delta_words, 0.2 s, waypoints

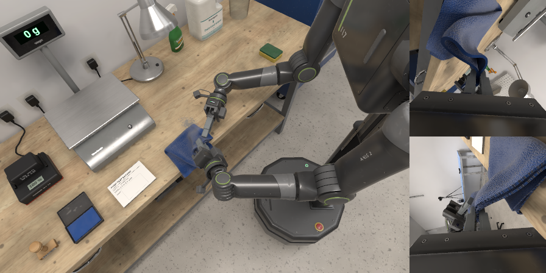R -56 754 462, -35 28 -89, 10 96 26, 5. L -71 752 426, -36 31 88, -66 -75 -1, 7. Camera 1743, -7 85 51, 100 8 0

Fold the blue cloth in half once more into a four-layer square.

R right 1 down 3 away 2 tipaway 1 tipright 1 close 2 L left 1 up 3 near 2 tipaway 1 open 19
